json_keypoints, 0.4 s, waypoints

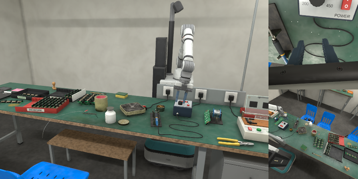R 77 -631 131, -13 -14 -98, 98 11 -15, 36. Base. Camera 101 -1837 569, -26 92 -30, 96 27 0
{"arm": {"points": [92.2, -614.0, 248.6, 48.9, -634.0, 134.9, 104.3, -627.8, 126.7]}, "base": [0.0, 0.0, 0.000]}

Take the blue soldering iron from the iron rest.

{"arm": {"points": [-69.9, -676.9, 201.8, -92.9, -707.6, 84.7, -37.9, -696.2, 84.4]}}
